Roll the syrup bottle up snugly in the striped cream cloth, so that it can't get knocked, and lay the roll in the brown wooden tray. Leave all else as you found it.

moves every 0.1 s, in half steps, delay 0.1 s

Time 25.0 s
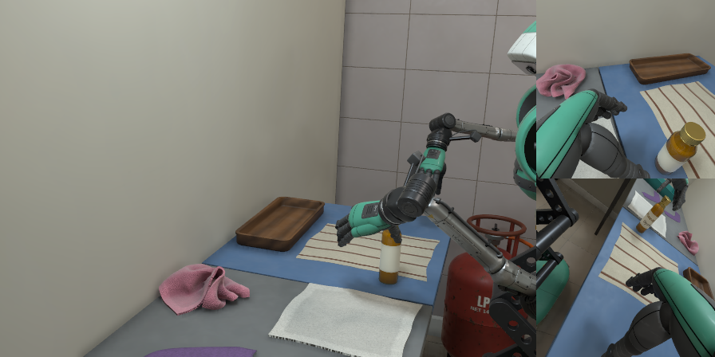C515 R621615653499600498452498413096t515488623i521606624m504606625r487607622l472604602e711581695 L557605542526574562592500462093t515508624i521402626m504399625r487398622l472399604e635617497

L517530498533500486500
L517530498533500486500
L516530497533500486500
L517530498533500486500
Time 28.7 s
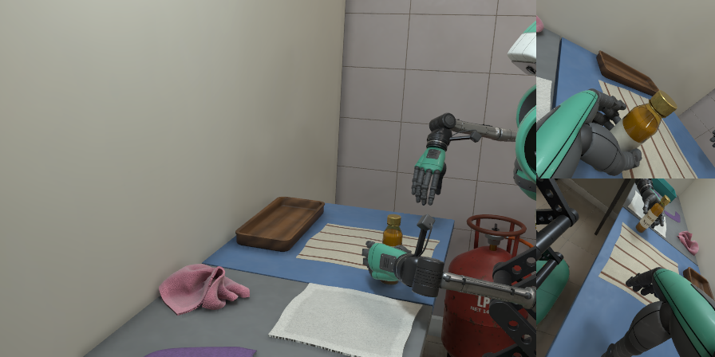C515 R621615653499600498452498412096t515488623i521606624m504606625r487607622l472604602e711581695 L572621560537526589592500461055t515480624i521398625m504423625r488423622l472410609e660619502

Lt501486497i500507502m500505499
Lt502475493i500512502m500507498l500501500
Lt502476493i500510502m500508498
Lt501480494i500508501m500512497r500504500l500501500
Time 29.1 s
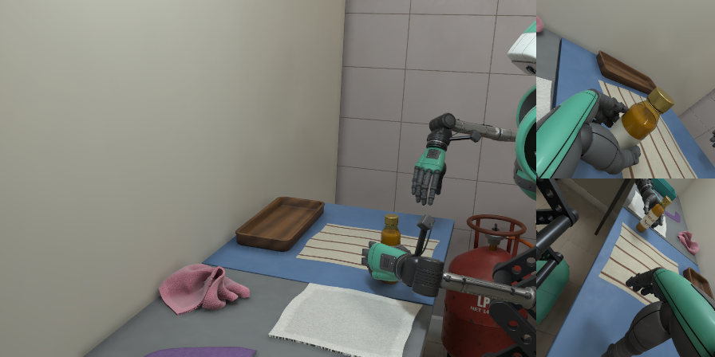C515 R621615653499600498452498413096t515488623i521606624m504606625r487607622l472604602e711581695 L572621560537526589592500461045t516474623i521406628m504422625r488416622l472410609e660619502

Lt499485496i500505501m501518496r500504500l500502501
Li500504500m501520495
Lt498485496
Lt498483494l500499500
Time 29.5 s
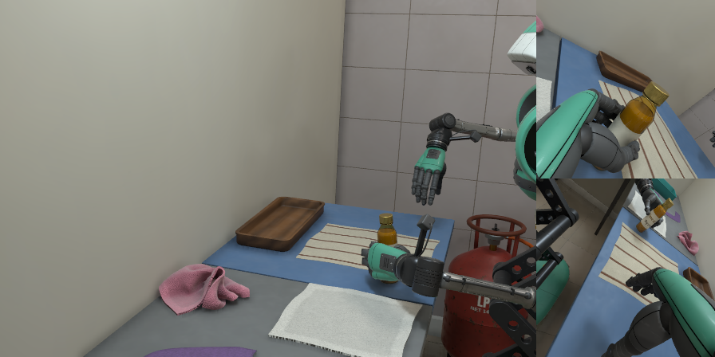C515 R621615653499600498452498413096t515488623i521606624m504606625r487607622l472604602e711581695 L572621560537526589592500461039t518471623i521414629m504420626r488419622l472412610e660619502

hold
hold
Lt497484495i500501500m501518496r500501500
hold
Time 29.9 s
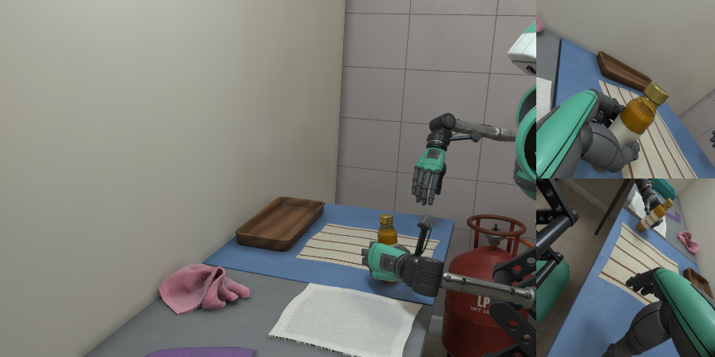C515 R621615653499600498452498413096t515488623i521606624m504606625r487607622l472604602e711581695 L572621560537526589592500461038t518471623i521415628m503421626r488419622l472412610e660619502

hold
hold
hold
L498480496498500501500t498477492i500504499m501520494
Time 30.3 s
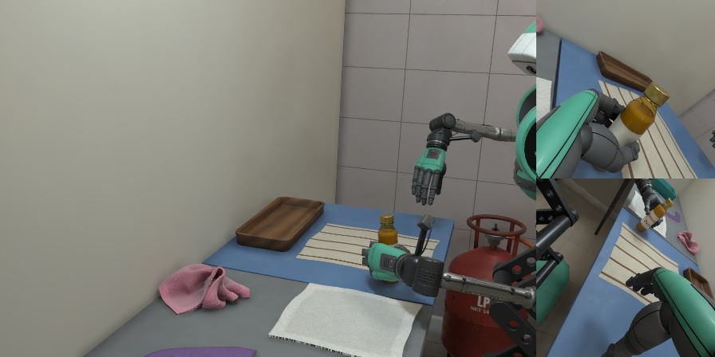C515 R621615653499600498452498413096t515488623i521606624m504606625r487607622l472604602e711581695 L572621560537526589592500461038t517471623i521416628m504421626r488420622l472412610e660619502

L496460493495502503500t498476491i500505499
L496438491489502505500t499474490i500506499m502522493r500502500
L496430496484500508500t500474490m502523493r500505499
L499446507479500512500r500506499
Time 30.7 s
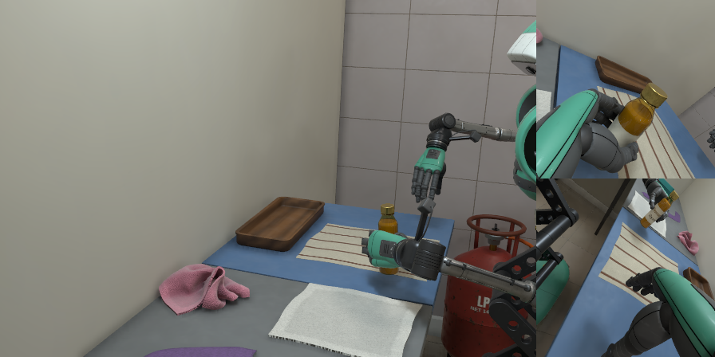C515 R621615653499600498452498413096t515488623i521606624m504606625r487607622l472604602e711581695 L571613559537532587592500461036t515471623i521419628m504421626r488420622l472412610e658618499

L501470520474502515500t500473490r500505499
L503488530470502515500m501523493r500503500
L505496533470502515500
L506500535470502515500
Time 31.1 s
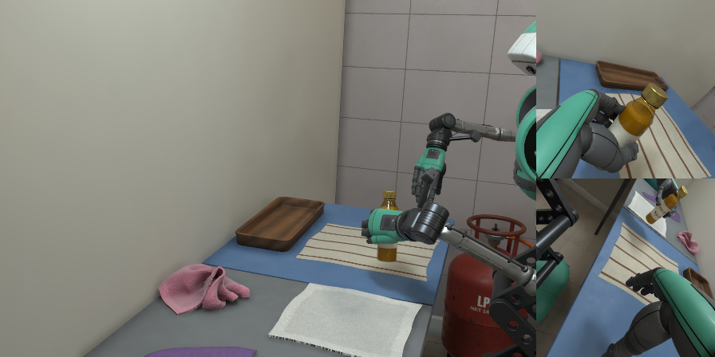C515 R621615653499600498452498413096t515488623i521606624m504606625r487607622l472604602e711581695 L572608563534552578591501460036t515471623i521420627m504421626r487421621l472412610e654616493

L506500535470502515500
L506500535470502515500
L507502537470502515500
L507502537470502515500
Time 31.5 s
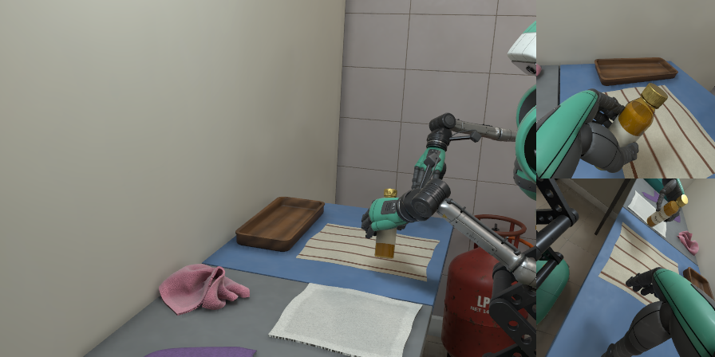C515 R621615653499600498452498413096t515488623i521606624m504606625r487607622l472604602e711581695 L573609570528572563590502457036t515471623i521420627m504421626r487421622l472412610e647614489

L507500537470502517500
L507500537470502517500
L507502537468502516500
L507502537468502516500
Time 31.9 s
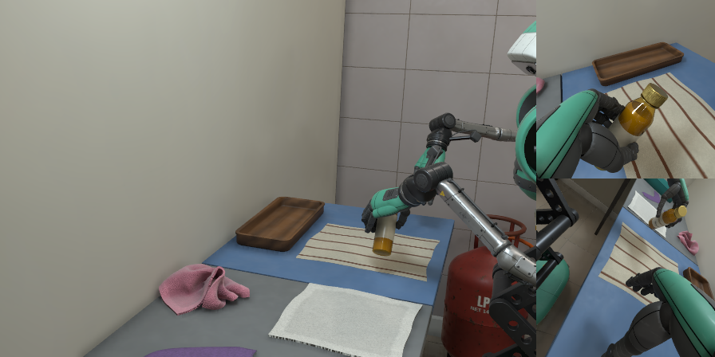C515 R621615653499600498452498412096t515488623i521606624m504606625r487607622l472604602e711581695 L574611577520587545590502456036t515471623i521420627m504421626r487421622l472412610e636611487

L507500537470502515500
L507500537470502515500m501524492
L508502539470502515500
L508504539470502517500
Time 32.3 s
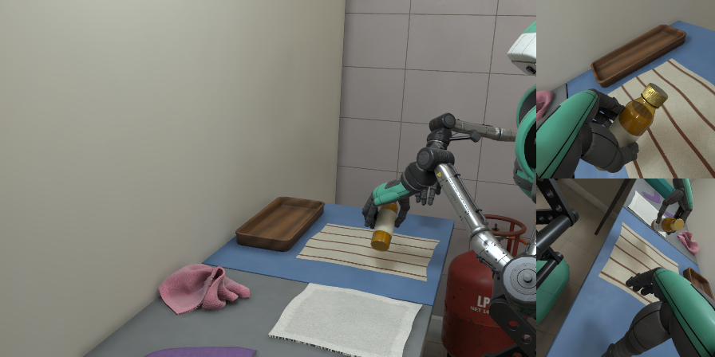C515 R621615653499600498452498412096t515488623i521606624m504606625r487607622l472604602e711581695 L575612584510597522589502454036t515471623i521420627m503421626r487421622l472412610e621609492

L508504539470502517500
L508504539470502515500
L509506540470504515500t499473490m502524492r500502500
L509516540471504514500
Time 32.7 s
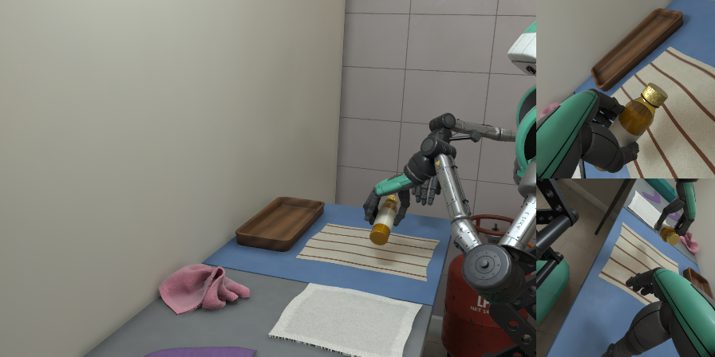C515 R621615653499600498452498412096t515488623i521606624m504606625r487607622l472604602e711581695 L576614591498600500588501453036t516471623i521420627m503421626r487421622l472412610e609609505

L510530542473502513500
L509544540478502511500
L507552537484502508500
L505550529489500505500
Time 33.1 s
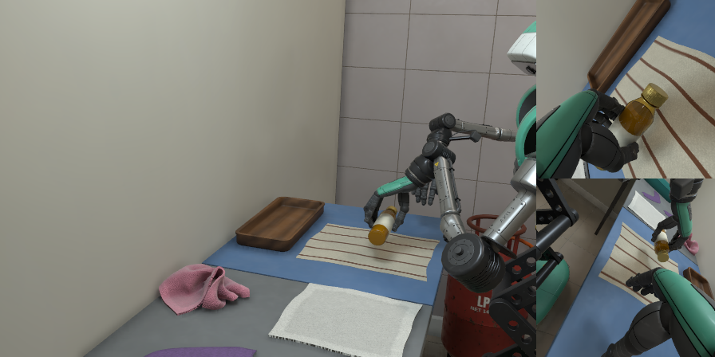C515 R621615653499600498452498412096t515488623i521606624m504606625r487607622l472604602e711581695 L577622599489598482587500451036t516471623i521420627m504421626r487421622l472412610e604609517

L503540521495500503500
L503522510
L502506504
hold
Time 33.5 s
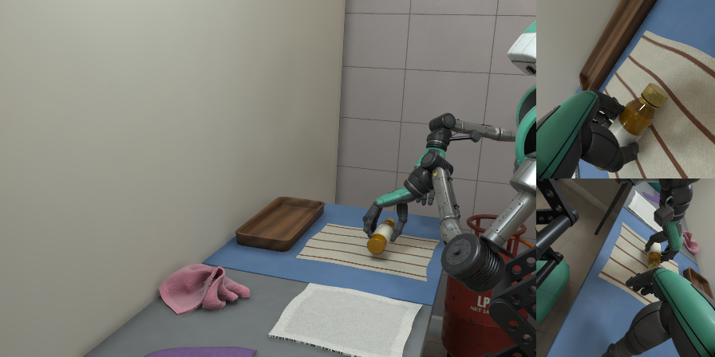C515 R621615653499600498452498412096t515488623i521606624m504606625r487607622l472604602e711581695 L577629602488597478587500451036t516471623i521420627m504421626r487421622l472412610e605611521

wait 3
L500502500
L500508500498498501500
L500510500t498474490m501524491
L498508501501498502500
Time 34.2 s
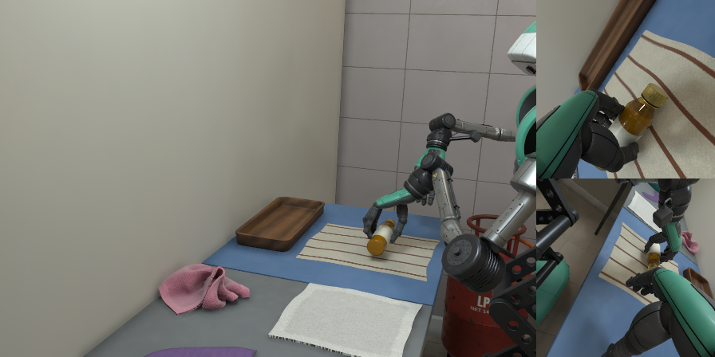C515 R621615653499600498452498413096t515488623i521606624m504606625r487607622l472604602e711581695 L577630602488597477587500451036t516471623i521420627m504421626r487421622l472412610e605611521

L497508499501498502500
L497510499500496500500
L500510500
L500508500500498500500
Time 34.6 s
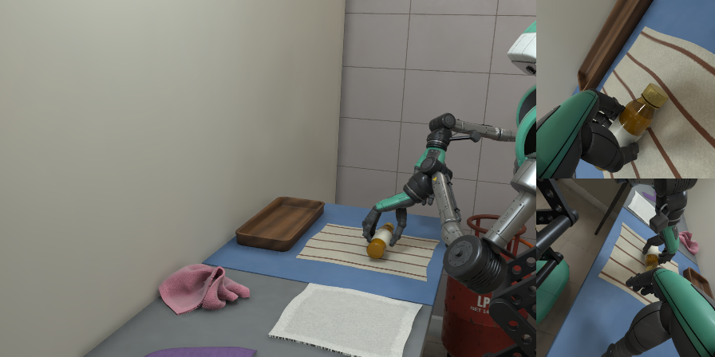C515 R621615653499600498452498413096t515488623i521606624m504606625r487607622l472604602e711581695 L577633602488597477588500453036t516471623i521420627m504421626r487421622l472412610e606612520

L500508500500498500500
L498508501
L498510501500498500500
L500508500
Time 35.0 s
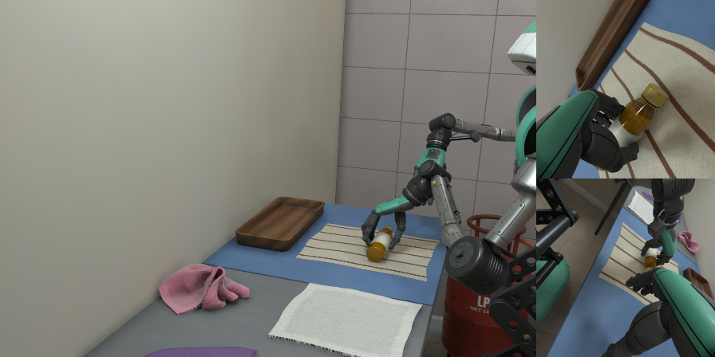C515 R621615653499600498452498413096t515488623i521606624m504606625r487607622l472604602e711581695 L576635602488597477589500454036t516471623i521420627m504421626r487421622l472412610e607612520

L500504500501498502500
hold
hold
L500502500t498480493i499502500m501517495
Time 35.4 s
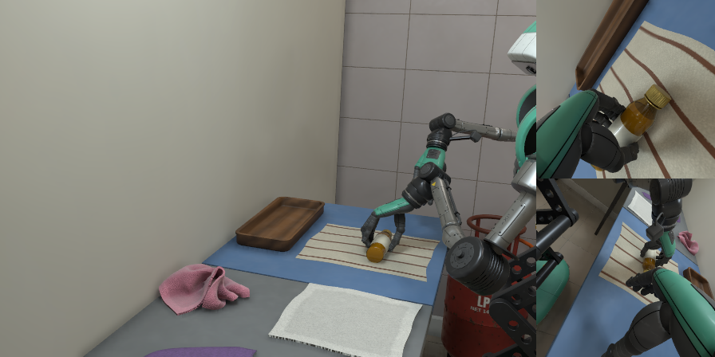C515 R621615653499600498452498413096t515488623i521606624m504606625r487607622l472604602e711581695 L576636602487596477589501455036t515471623i521420627m504421626r487421622l472412610e607612520

Lt499493498i500501500m501507499r500501500l500499500
Lt500501500i500499500m500499500r500499500
L502502499499500498500t500501500i500499500m500499500r500498500l500499500
Lt500501500i500498501m500498500r500497500l500498499
Lt500502500i500497501m500498500r500497500l500498499
Lt500508501i500492501m500495500r500495500l500494498
